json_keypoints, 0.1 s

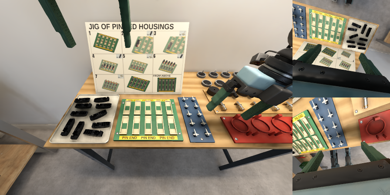R 409 -245 108, -7 25 -96, -10 -96 -24, 110. L 465 99 280, 0 0 -100, 0 100 0, 110. Base. Head 0 48. Camera 236 0 355, 67 0 -74, 0 -100 0
{"right": {"points": [417.9, -275.2, 223.6, 416.0, -182.3, 123.7, 402.4, -307.6, 91.9]}, "left": {"points": [464.8, 99.4, 400.4, 464.9, 164.5, 280.5, 464.9, 34.5, 280.4]}, "base": [0.0, 0.0, 0.000], "head": [0.001, 0.830]}

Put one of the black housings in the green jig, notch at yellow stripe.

{"right": {"points": [418.7, -248.6, 222.2, 415.6, -164.8, 114.5, 408.3, -292.9, 93.5]}, "left": {"points": [464.6, 99.4, 400.9, 464.7, 164.4, 280.9, 464.7, 34.4, 280.9]}, "base": [-0.1, 0.0, 0.000], "head": [0.000, 0.830]}
